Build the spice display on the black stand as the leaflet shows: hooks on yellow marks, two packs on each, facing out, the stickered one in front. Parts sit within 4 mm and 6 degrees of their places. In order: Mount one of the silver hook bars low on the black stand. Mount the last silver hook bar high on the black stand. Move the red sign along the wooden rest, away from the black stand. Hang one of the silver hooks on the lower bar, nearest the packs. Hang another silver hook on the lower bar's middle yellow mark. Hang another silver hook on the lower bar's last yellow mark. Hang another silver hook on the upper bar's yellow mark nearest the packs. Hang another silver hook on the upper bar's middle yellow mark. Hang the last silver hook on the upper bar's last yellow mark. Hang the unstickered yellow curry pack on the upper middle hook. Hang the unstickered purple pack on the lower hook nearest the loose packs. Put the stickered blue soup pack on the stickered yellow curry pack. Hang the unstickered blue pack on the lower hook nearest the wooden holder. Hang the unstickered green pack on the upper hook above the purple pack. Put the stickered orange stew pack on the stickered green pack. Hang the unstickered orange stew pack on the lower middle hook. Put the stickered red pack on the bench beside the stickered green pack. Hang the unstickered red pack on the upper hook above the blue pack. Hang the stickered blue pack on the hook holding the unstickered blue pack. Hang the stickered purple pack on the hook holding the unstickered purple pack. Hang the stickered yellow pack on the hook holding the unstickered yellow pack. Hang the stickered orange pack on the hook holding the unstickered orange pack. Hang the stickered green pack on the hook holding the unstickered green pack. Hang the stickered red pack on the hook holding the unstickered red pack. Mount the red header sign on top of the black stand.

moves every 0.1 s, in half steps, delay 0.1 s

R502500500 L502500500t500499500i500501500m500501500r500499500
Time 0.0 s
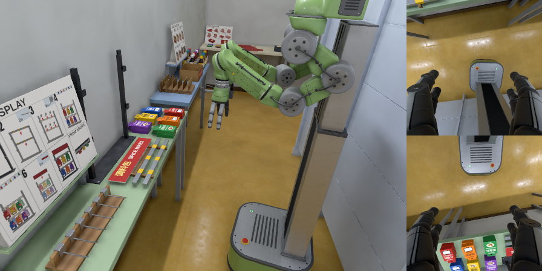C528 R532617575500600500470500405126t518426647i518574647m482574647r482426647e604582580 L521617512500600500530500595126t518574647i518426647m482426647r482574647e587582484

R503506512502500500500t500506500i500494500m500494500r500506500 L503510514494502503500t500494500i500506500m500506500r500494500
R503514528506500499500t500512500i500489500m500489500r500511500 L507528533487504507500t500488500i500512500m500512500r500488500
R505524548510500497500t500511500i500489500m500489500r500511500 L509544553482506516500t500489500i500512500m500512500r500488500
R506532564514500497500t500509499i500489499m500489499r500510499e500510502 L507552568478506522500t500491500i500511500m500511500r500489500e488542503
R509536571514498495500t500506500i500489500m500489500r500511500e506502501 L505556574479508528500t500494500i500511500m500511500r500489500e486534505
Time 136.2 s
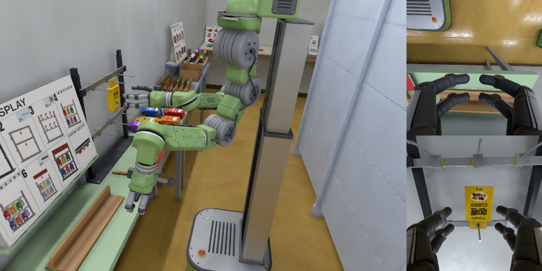C528 R432597517401505516484499401081t518451646i518549646m482548647r482452646e541606567 L457646403483599502487500401015t518515630i518485631m482485631r482516631e518603457

R532524562487524476500
R516528562486526474500
R510528563486528474500
R510528563486528474500
R512526563484528474500
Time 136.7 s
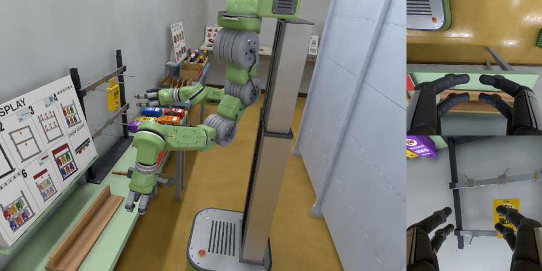C528 R437605532410527533464494407081t518451646i518549646m482548647r482452646e543604568 L457646403483599502487500401015t518515630i518485631m482485631r482516631e518603457

R512526563484528472500
R510526563486526472500
R508528563486526472500
R509528565484526474500
R506530564484522472500
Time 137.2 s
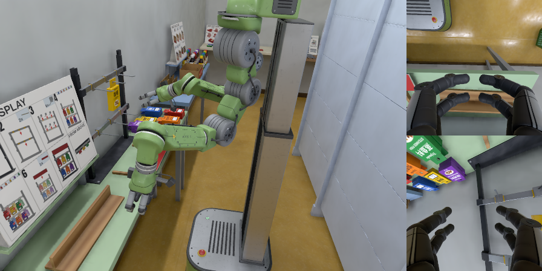C528 R440613549429553547441494419081t518451646i518549646m482548647r482452646e542603566 L457646403483599502487500401015t518515630i518485631m482485631r482516631e518603457

R502532564486516468500
R494534563485510466500t500501500i500499500m500499500r500501500
R488536560483502466500
R483536553483492466500
R478534545484484468500
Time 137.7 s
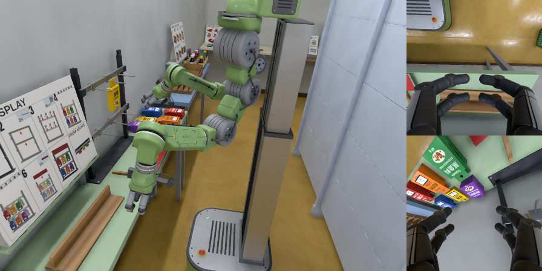C528 R439623565453577543434502425080t518452646i518548646m482548647r482452646e536600563 L457646403483599502487500401015t518515630i518485631m482485631r482516631e518603457

R475532538484480472500
R472530534486478474500
R472530532486476474500
R472528530484476474500
R472530530484476474500
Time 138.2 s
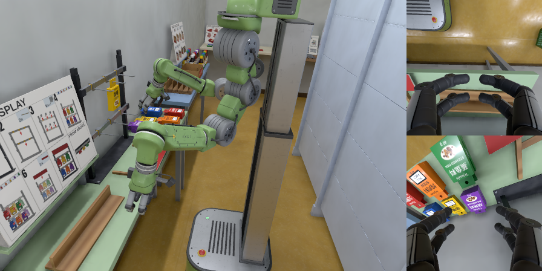C528 R432632574469592524451507413080t518452646i518548646m482548647r482452646e523598563 L457646403483599502487500401015t518515630i518485631m482485631r482516631e518603457

R472530530486476474500
R472530530486476474500
R472530530485476476500
R470536530485476476500
R465546529487478478500
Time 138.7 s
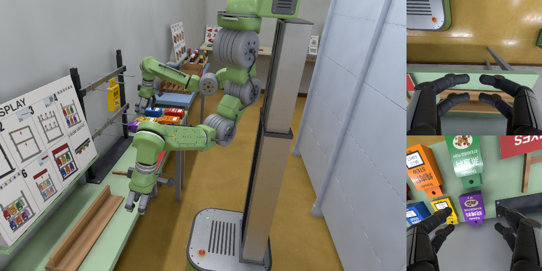C528 R425642582490599506473503404080t518452646i518548646m482548647r482452646e504593569 L457646403483599502487500401015t518515630i518485631m482485631r482516631e518603457

R467550523492484483500
R474546514495492493500
R485530506
R496512501
R502500500502500502500
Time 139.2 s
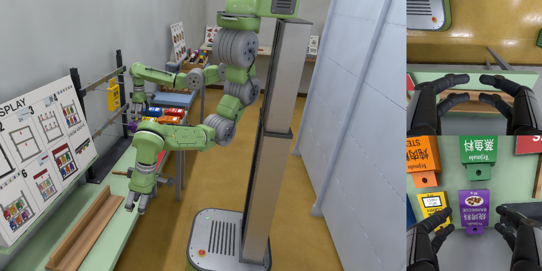C528 R418653586501600499483499401080t518452646i518548646m482548647r482452646e493591572 L457646403483599502487500401015t518515630i518485631m482485631r482516631e518603457

hold
hold
hold
R500500500
R500500498
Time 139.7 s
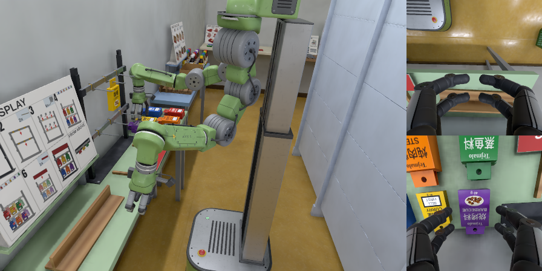C528 R418653586500600500483500401080t518452646i518548646m482548647r482452646e494591572 L457646403483599502487500401015t518515630i518485631m482485631r482516631e518603457

hold
R502500500
hold
hold
R500516500
R498532502
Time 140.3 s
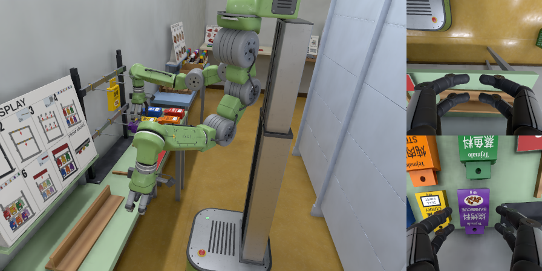C528 R417653585500600500483500401080t518452646i518548646m482548647r482452646e493591572 L457646403483599502487500401015t518515630i518485631m482485631r482516631e518603457

R500538502
R500534502
R502530502
R502522500
R502512500
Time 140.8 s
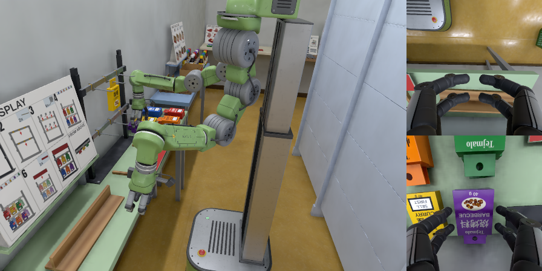C528 R417662585501600500483500401080t518452646i518548646m482548647r482452646e492593572 L457646403483599502487500401015t518515630i518485631m482485631r482516631e518603457

hold
hold
Rt500502500i500497500m500497500r500503500
Rt500508500i500495500m500495500r500505500
Rt500510500i500495500m500495500r500505500
Rt500504500i500495500m500495500r500505500
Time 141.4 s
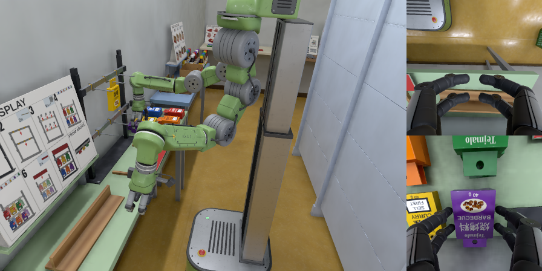C528 R417663585500600500483500401072t518457646i518545646m482545647r482455646e493594572 L457646403483599502487500401015t518515630i518485631m482485631r482516631e518603457

Rt500499500i500499500m500499500r500505500
Rt500503500i500495500m500496500
Rt500511499i500486499m500486499r500513499
Rt500517498i500476497m500476497r500523497
R502494502t500518497i500474495m500474495r500525495
R502476502
